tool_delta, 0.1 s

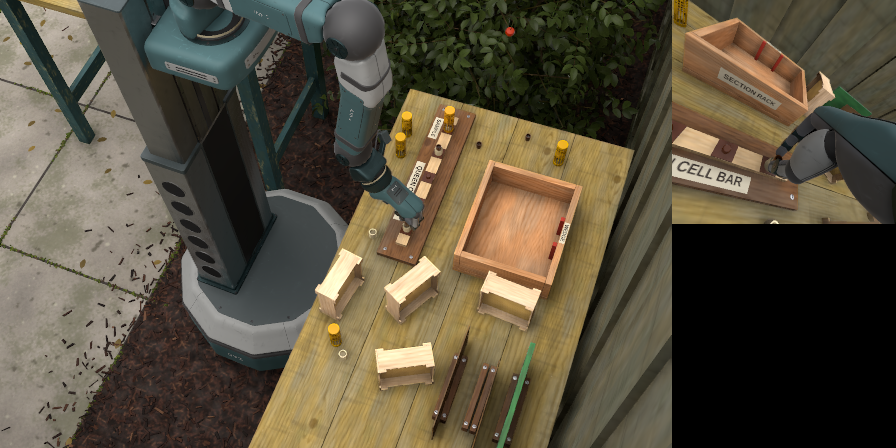R 31 1600 891, 3 100 4, 77 0 -64, 1, tips 16 35 125, 16 59 125, 7 43 71. Camera 1662, -7 87 48, 100 8 0

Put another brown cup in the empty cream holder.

R498500501498511516499t500503499i500498500m500500501
